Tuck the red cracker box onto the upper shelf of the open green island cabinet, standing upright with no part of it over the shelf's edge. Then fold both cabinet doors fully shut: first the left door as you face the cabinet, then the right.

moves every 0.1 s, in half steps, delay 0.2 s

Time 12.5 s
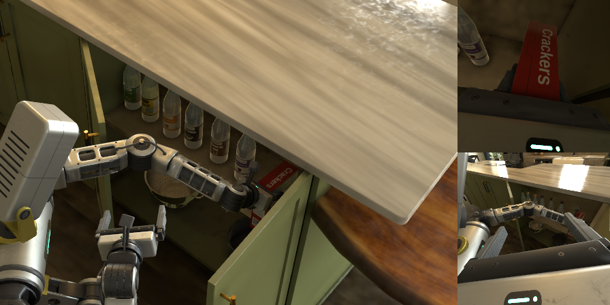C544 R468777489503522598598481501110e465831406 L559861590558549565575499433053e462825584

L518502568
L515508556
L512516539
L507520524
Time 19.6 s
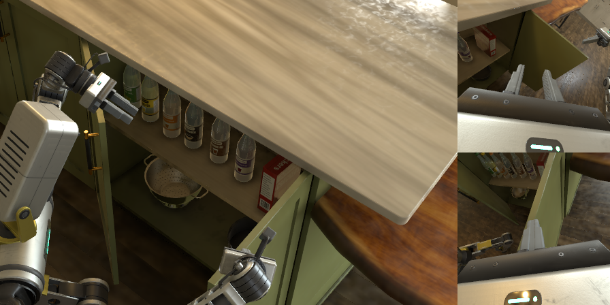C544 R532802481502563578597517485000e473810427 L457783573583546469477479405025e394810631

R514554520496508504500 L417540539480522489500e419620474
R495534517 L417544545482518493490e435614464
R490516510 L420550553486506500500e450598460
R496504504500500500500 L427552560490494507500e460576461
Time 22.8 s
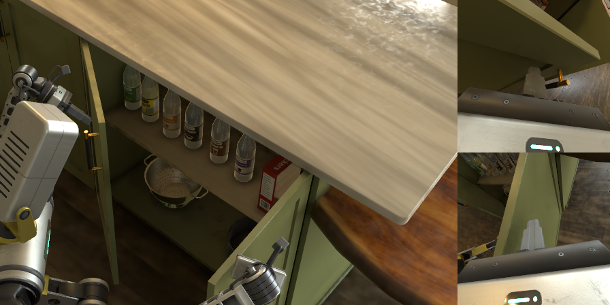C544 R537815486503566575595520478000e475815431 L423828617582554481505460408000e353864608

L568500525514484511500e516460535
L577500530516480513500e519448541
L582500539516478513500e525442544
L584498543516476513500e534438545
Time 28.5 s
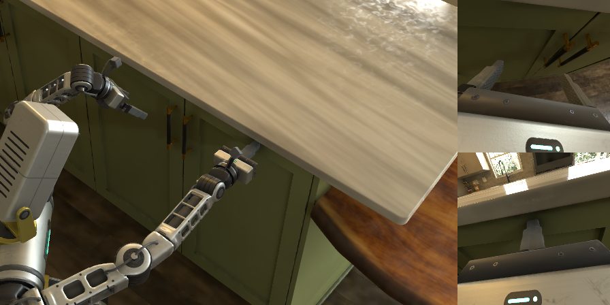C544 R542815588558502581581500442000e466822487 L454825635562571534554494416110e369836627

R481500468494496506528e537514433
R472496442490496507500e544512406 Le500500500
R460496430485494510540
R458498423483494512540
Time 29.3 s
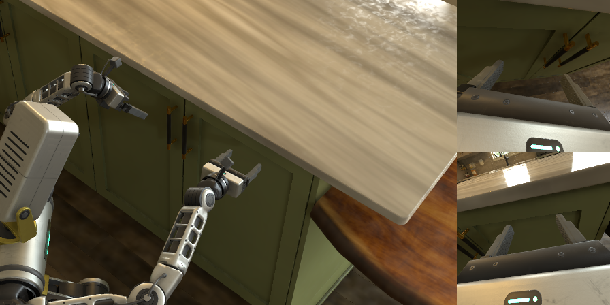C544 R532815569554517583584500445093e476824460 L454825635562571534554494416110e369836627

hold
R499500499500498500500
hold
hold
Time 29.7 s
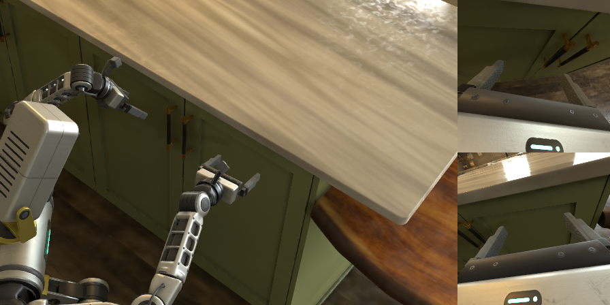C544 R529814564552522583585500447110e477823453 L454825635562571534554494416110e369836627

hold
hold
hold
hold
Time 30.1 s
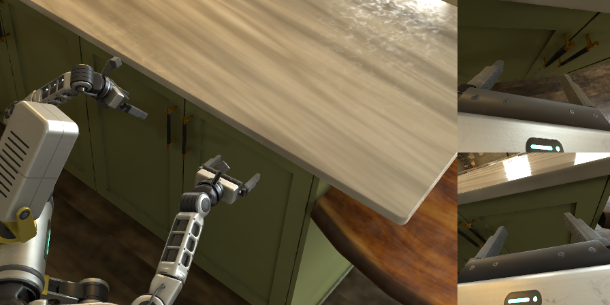C544 R529814564551522583585500447110e477823453 L454825635562571534554494416110e369836628

hold
hold
hold
hold
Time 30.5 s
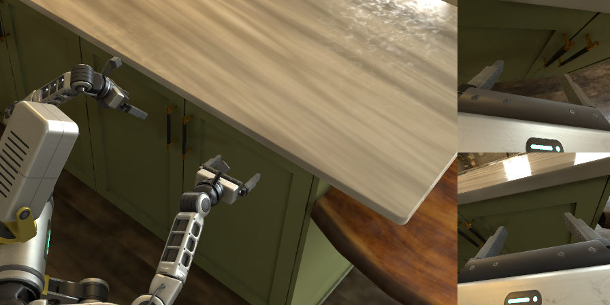C544 R529814564551522583585500447110e477823453 L454825635562571534554494416110e369836628

hold
hold
hold
hold
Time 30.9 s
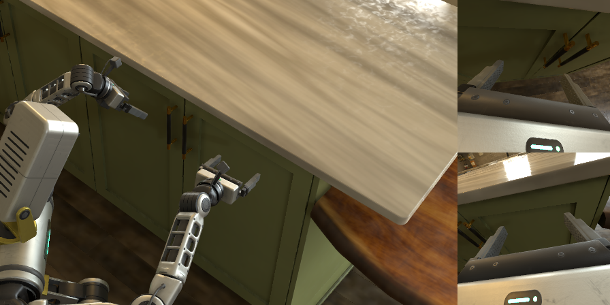C544 R529814564551522583585500447110e477823453 L454825635562571534554494416110e369836628

done
